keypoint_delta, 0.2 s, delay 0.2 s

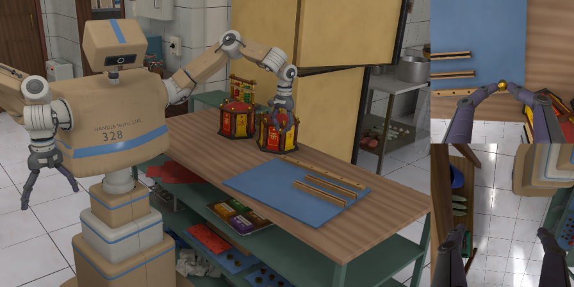R -457 600 1050, 0 100 0, 73 0 68, 126, tips 0 -74 146, 0 74 147. L 272 593 1590, 0 100 0, -68 0 73, 12, tips 0 15 145, 0 -13 145. Base. Camera 790, 0 38 92, 100 -1 0

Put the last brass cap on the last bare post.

R500500500500500499500500499 L501500499507500493491500510t500494498i500510496 B464502500
